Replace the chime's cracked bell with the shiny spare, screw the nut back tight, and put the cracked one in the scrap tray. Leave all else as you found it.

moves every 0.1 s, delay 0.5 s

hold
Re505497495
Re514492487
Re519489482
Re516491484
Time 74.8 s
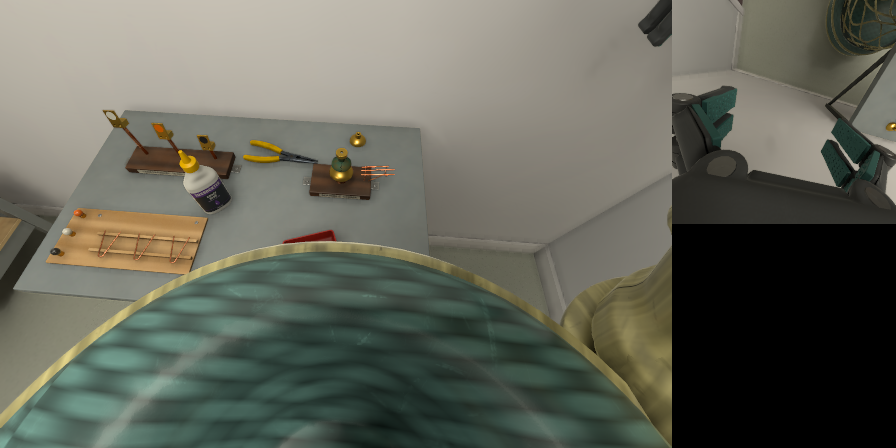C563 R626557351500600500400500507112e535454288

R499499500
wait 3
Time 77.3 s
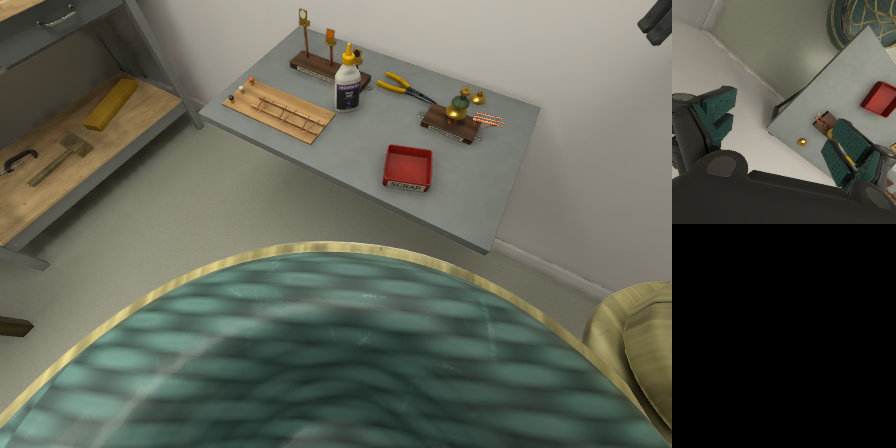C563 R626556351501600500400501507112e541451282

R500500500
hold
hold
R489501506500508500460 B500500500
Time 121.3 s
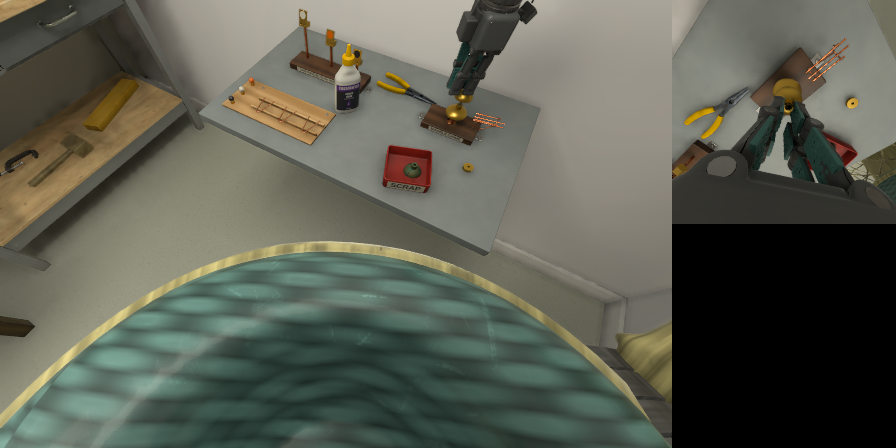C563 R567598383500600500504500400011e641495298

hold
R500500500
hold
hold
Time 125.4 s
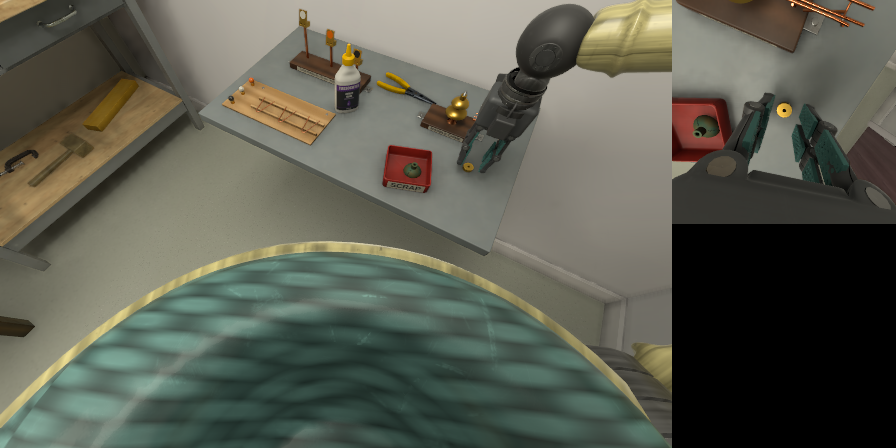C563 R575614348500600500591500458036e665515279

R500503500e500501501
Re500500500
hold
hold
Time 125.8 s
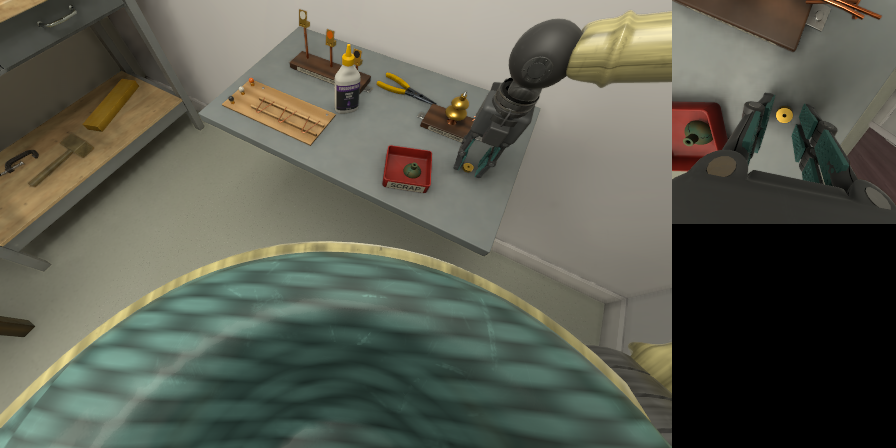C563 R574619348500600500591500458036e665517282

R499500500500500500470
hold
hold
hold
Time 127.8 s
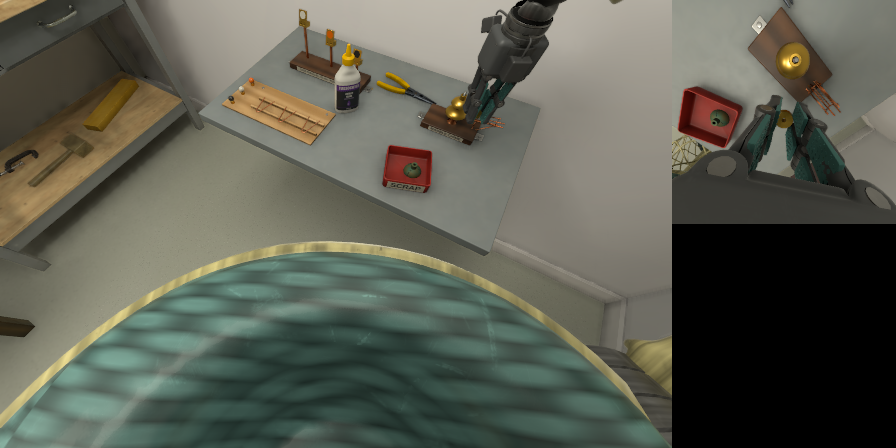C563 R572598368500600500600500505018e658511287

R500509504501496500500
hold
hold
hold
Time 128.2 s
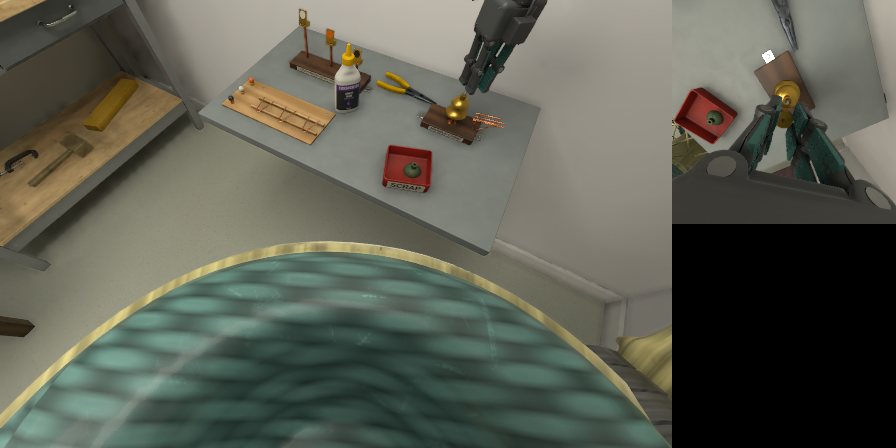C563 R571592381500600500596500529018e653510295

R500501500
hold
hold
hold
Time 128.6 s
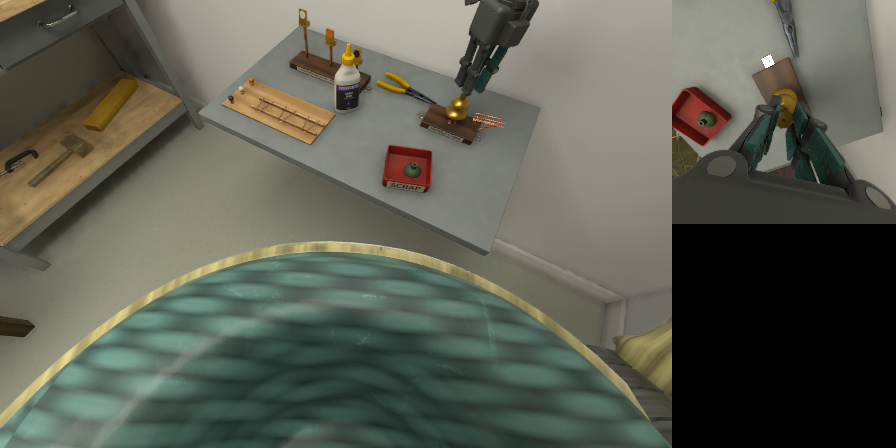C563 R571595383500600500594500534018e652511298

R499502500
R499504501
R500506501
R500506500
hold
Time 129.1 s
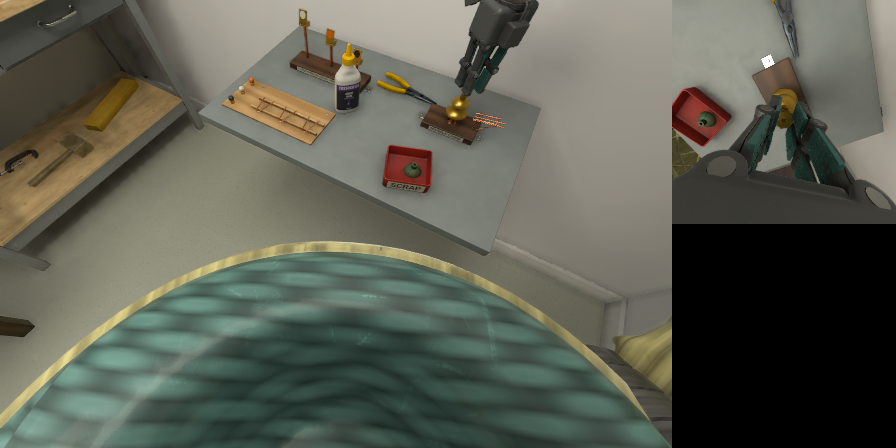C563 R571595383500600500594500534018e652511298

hold
hold
hold
R499500500
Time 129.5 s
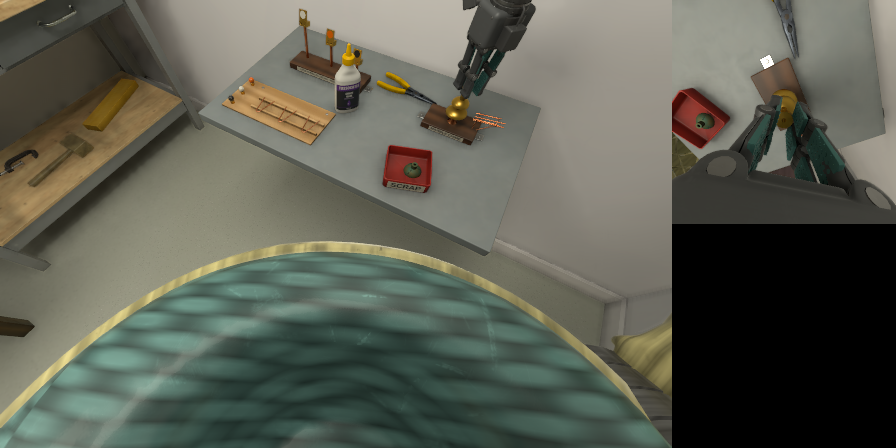C563 R571597383500600500594500534018e652511298

hold
R499500500
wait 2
R499502500
R499505500
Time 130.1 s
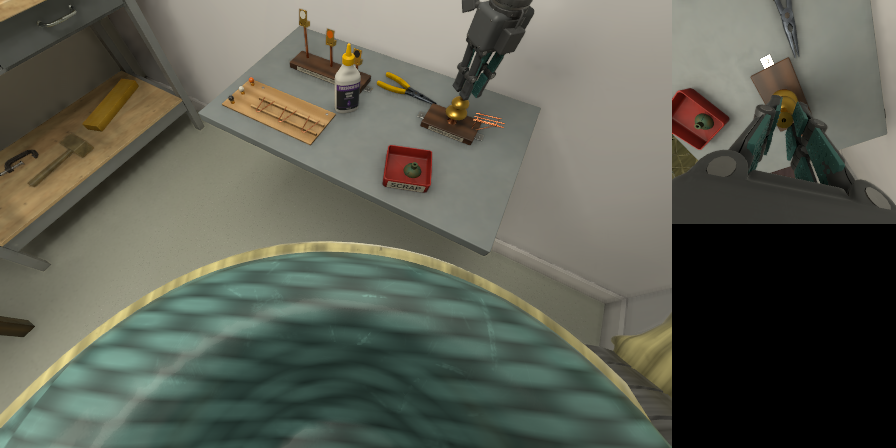C563 R571598383500600500594500534018e652511299

R499504500500502500500
R499502500500507500500e501501501
R499502500500524500500
R499502500500542500500
R499502500500552500500e492486498
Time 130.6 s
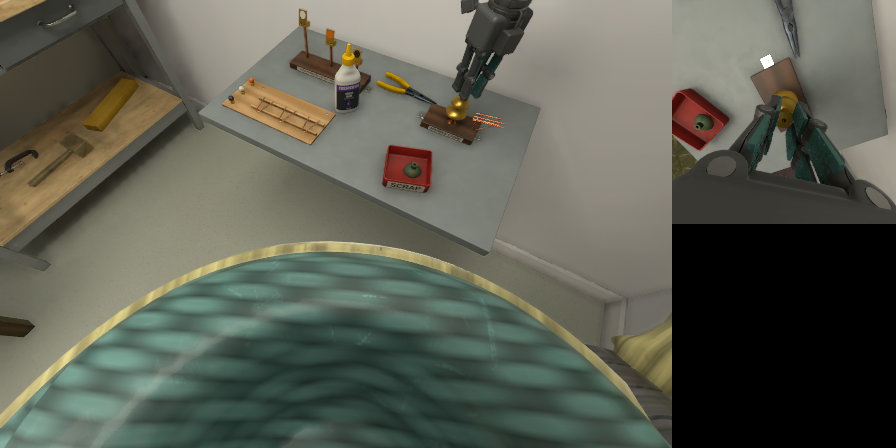C563 R571598383500600500594500534018e652511299

R499502500500554500500
R499502500500555500500
R499502500499555501500e488482498
R499502500499556501500
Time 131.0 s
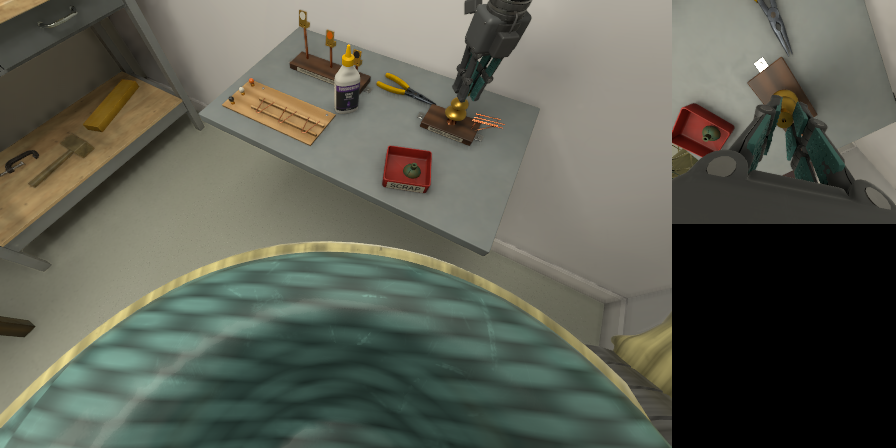C563 R571600383500600500598500518018e651511299

R499502500500555501500e485481498
R499502500500555500500
R499502500499555501500e482479499
R499502500499555501500
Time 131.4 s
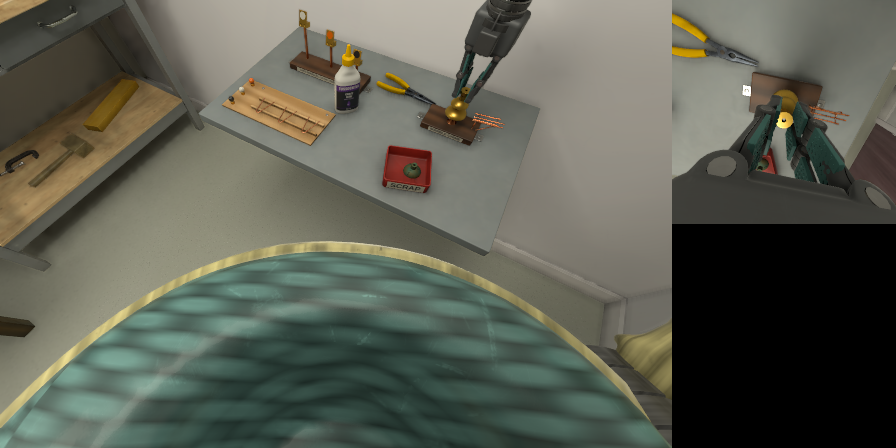C563 R571599383500600501583500444018e647503298

R499502500499555501500e477476499
R498502500499555501500e475477499
R498502500499555501500
R498502500499555501500e468475500
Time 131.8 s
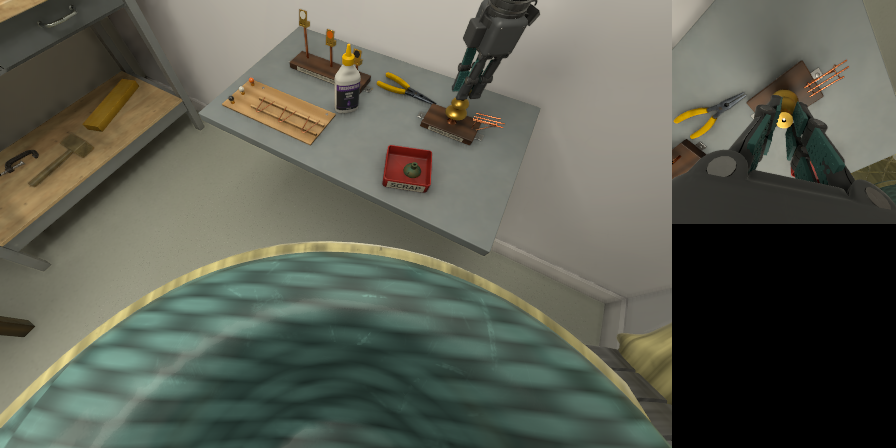C563 R571599383500600501515500401017e640494297

R498502500499555501500
R498501500499555501500e464476501
R498501500499555501500
R498501500499555501500e459479502
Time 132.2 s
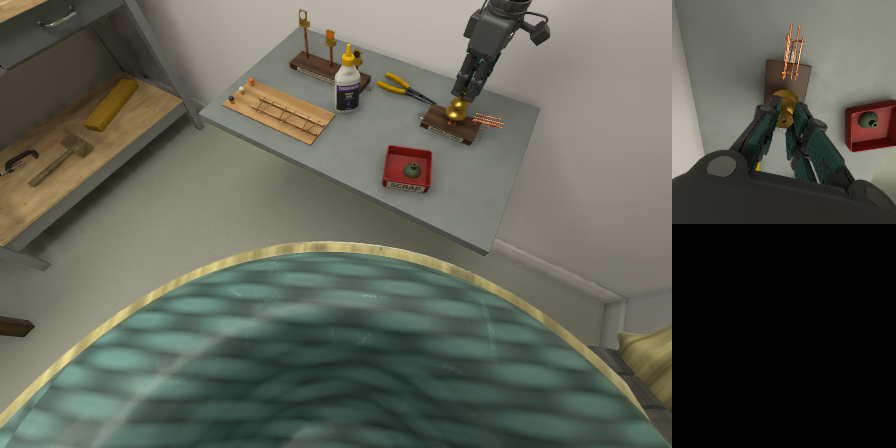C563 R571599383500600501438501421017e631484296

R498501500499555501500
R498501500499555501500e455483503
R497501500499555501500
R497501500499555501500e453487504
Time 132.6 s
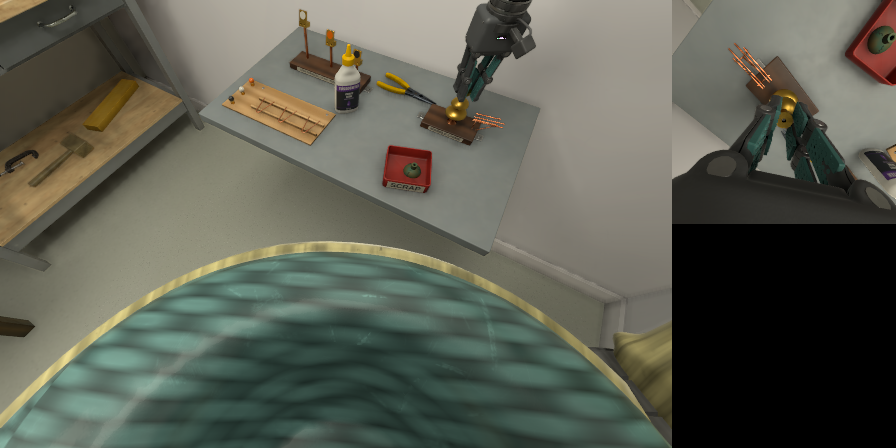C563 R571600383500600500400500491017e616473295

R497502500499555501500
R497502500499555501500
R497502500499555501500e452495506
R497502500499554501500
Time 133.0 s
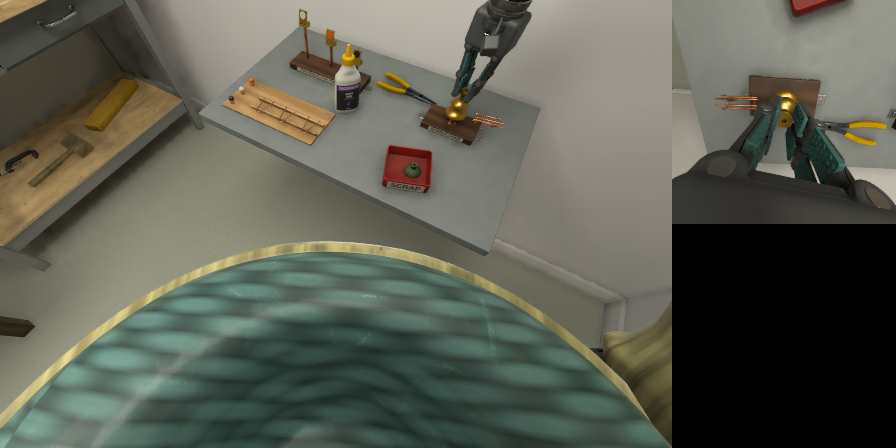C563 R572600383500600500426500567017e597463295

R497502500499552501500e454500506
R497502500499535500500
hold
hold
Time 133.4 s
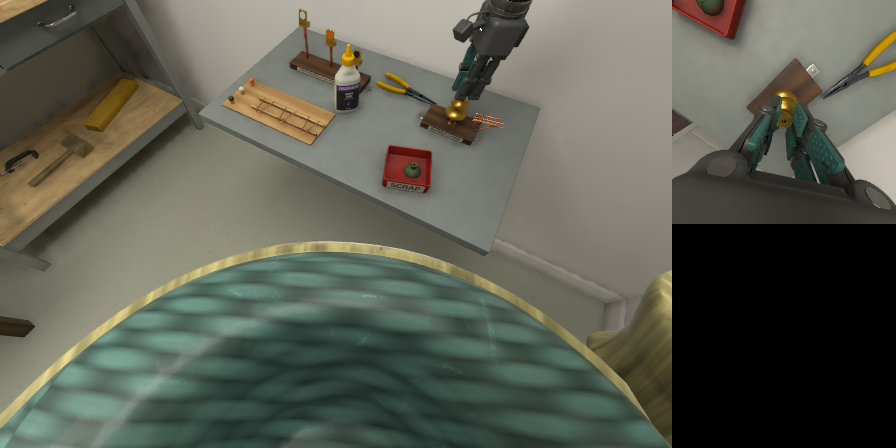C563 R572600383500600500509500600017e576458297

hold
R498502500499498501511
R498502500499493501500
R499501500500475500500
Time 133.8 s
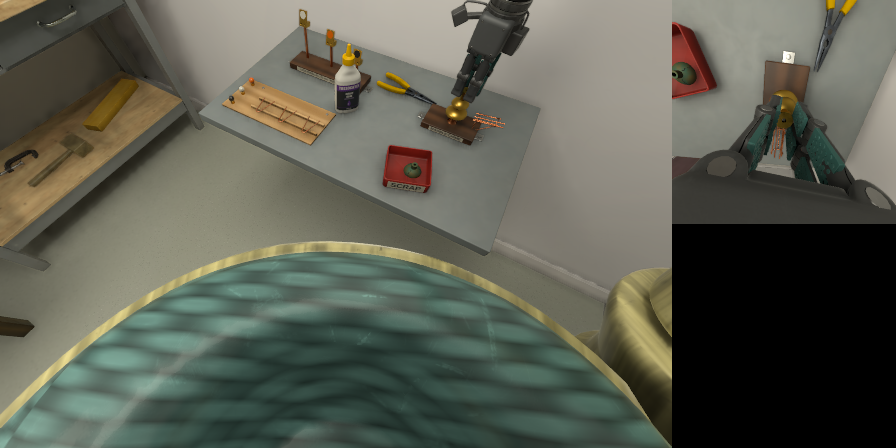C563 R572599383500600501563499578017e558458298

R500499500500456500500e541500495
R501499499500447500500
R501500500500445500500e552505495
R499499500501446500500
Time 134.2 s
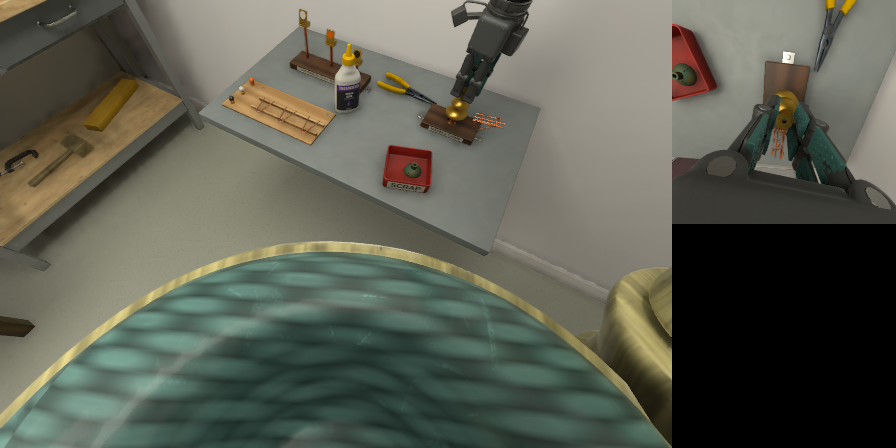C563 R572600383500600500563500578028e558458298

R499499500501446500500e550510496
R500500500500446499500
R500500500500446499500e548516498
R500500500500446500500
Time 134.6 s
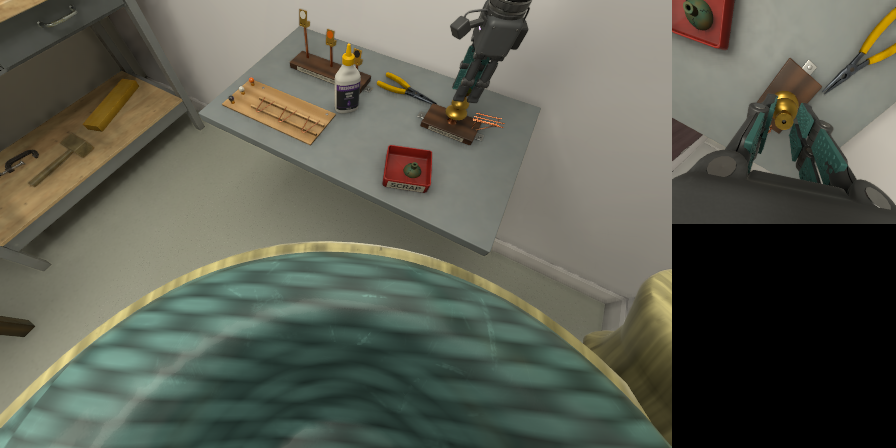C563 R572600383500600499503501600029e572458297

R500499500500446500500
R500500500501446500500e544523499
R499500500501446500500
R500500500500446500500e540526501
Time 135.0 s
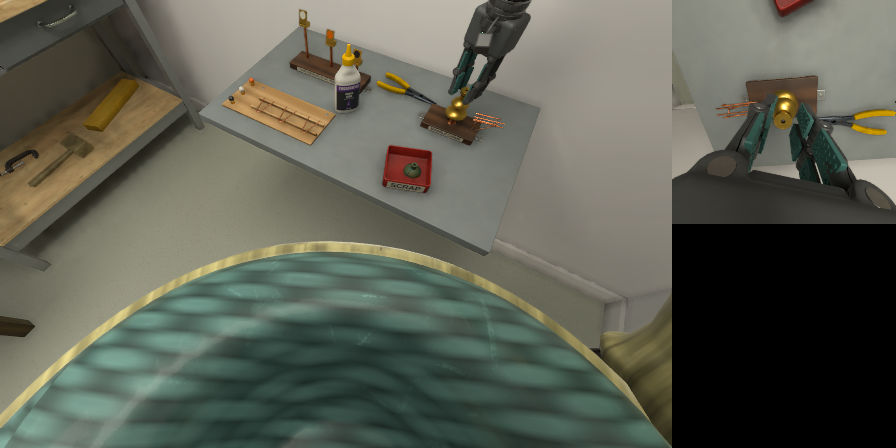C563 R571600383501600500429501570029e593462296

R500500500500446500500
R500500500500446500500e534527501
R500500499500446500500
R499500500500446500500e528527502
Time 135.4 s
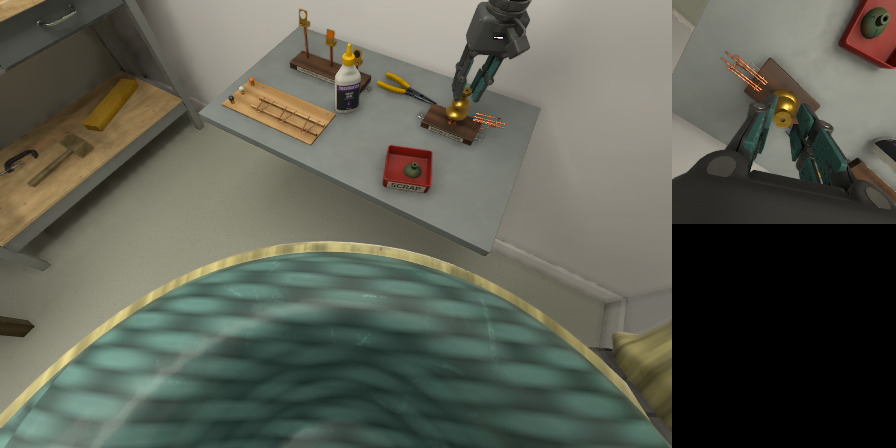C563 R571600383500600500400500496029e613471295

R499500500501446500500
R500500500501446500500e523525502
R500499499500446499500
R499500500500446499500e518523503
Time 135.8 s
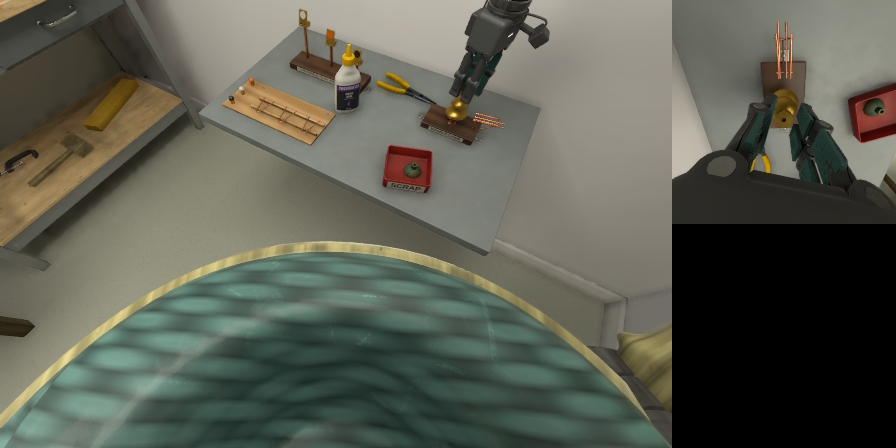C563 R571599383500600500435500424029e629482296

R499500500501445500500
R500500500500445500500
R499500500500446500500e513521503
R498500500500446500500
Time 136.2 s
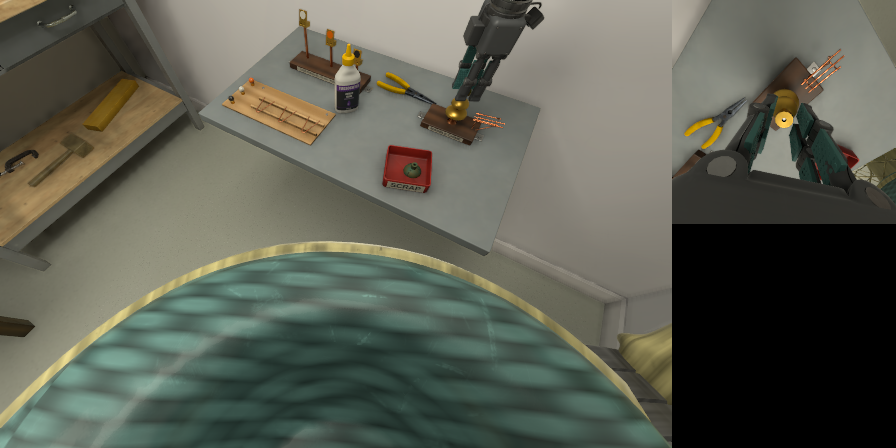C563 R571599383500600500510500400029e640493296

R500500500500446500500
R500499500501446500500e510518502
R499500500500450500471
R500500500500469500500
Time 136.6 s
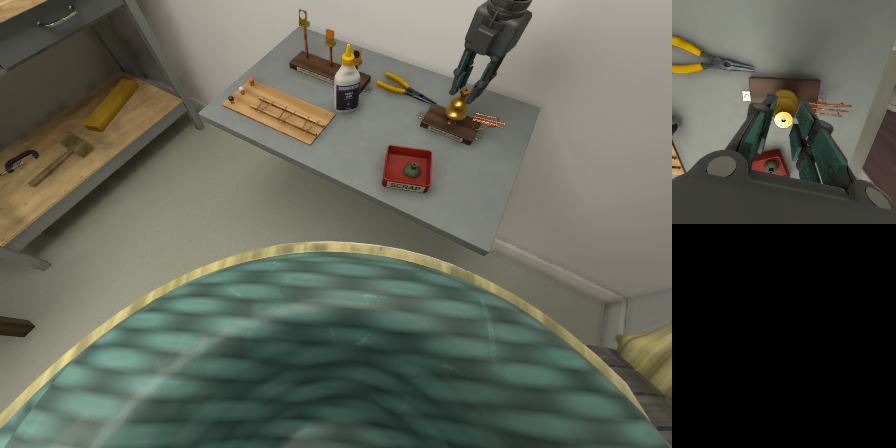C563 R571599383500600500580500440029e646502298

R500500500500494500500
R499499500500520500500
R499499500500541500500e495490499
R499499500500551500500
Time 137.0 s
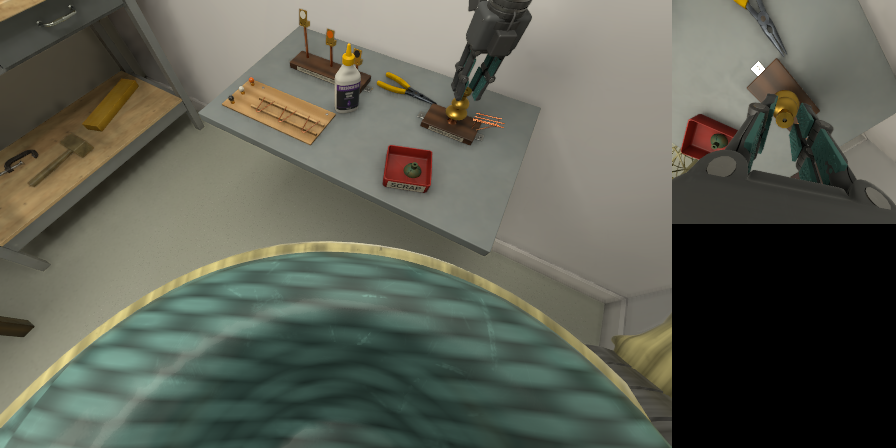C563 R571599383500600500599500515029e651510299

R499499500500554500500
R499499500500555500500e489482497
R499499500500555500500
R499499500500554501500
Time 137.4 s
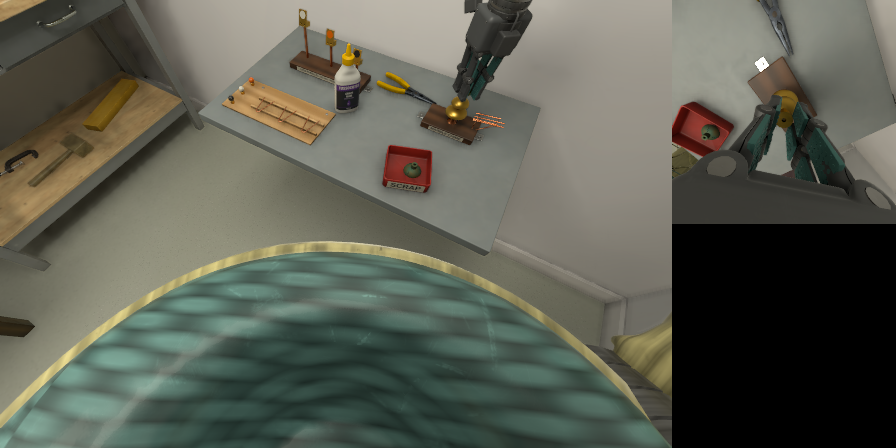C563 R571599383500600500599500512018e652511299

R499499500500554501500e487480497
R499499500500555501500
R499499500499555501500e483479498
R499499500499554501500
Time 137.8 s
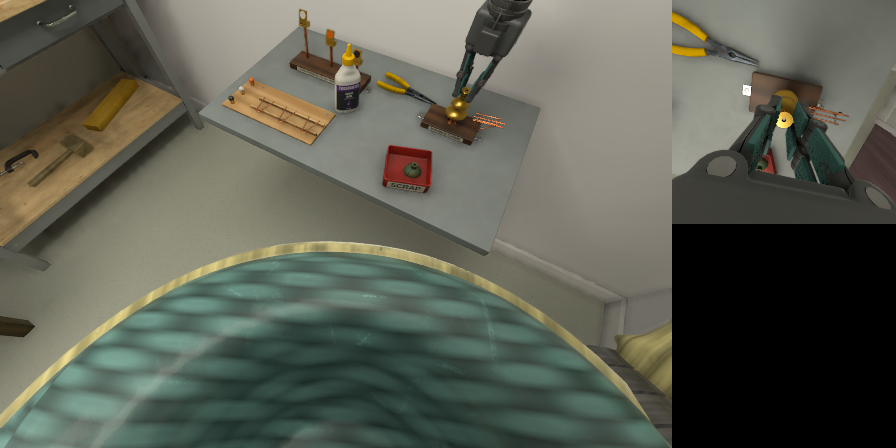C563 R571599383500600500577500436018e648504298

R499499500499554501500e479477498
R499499500499554500500e477477498
R499499500499554500500
R499499500499555501500
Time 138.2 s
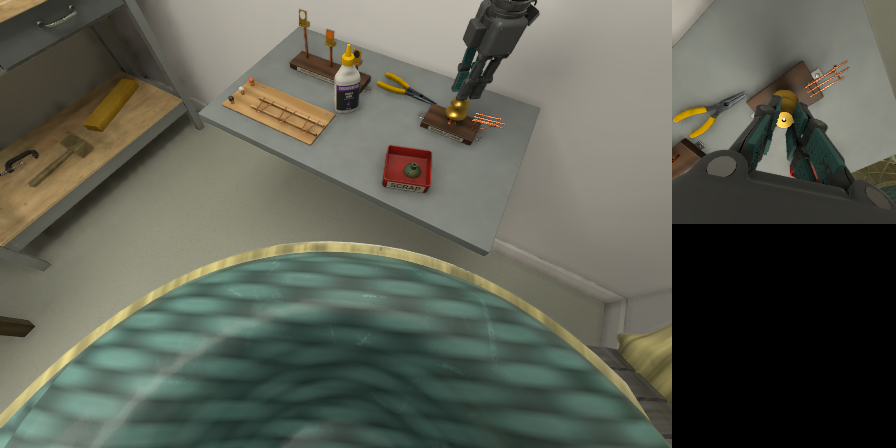C563 R571599383500600500516500401018e641495297

R499499500499555501500e468475499
R499499500499554501500
R499499500499554501500e464477500
R499499500499554501500
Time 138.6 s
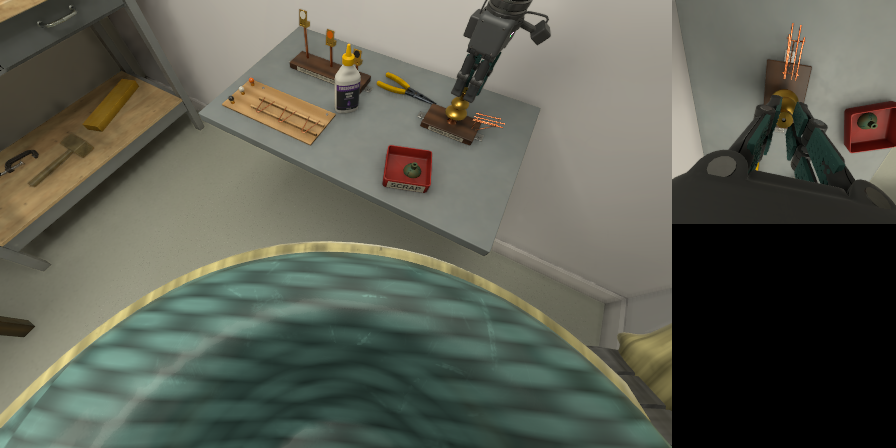C563 R571599383500600500432501427018e632485296

R499499500499554501500e459479501
R498499500499554501500e458481501
R498499500499554501500
R498499500499554500500e455485502
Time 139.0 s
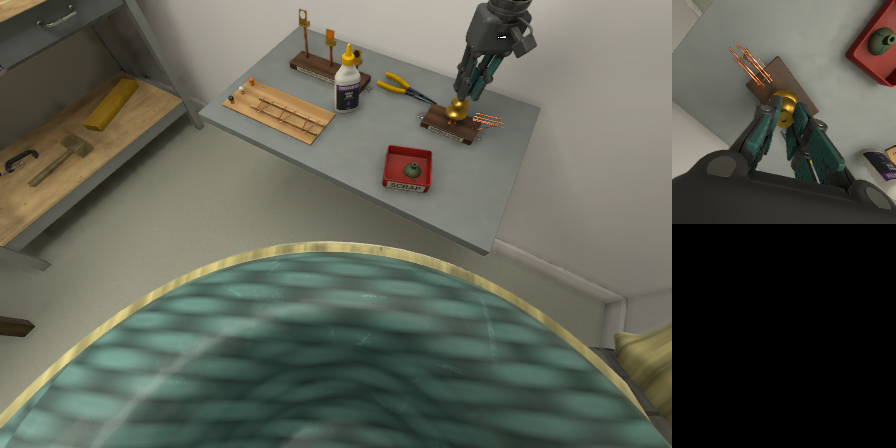C563 R571599383500600500400500490018e617473295

R498499500499555500500
R499499500499554501500
R499499500499554500500e452493504
R499499500499554500500
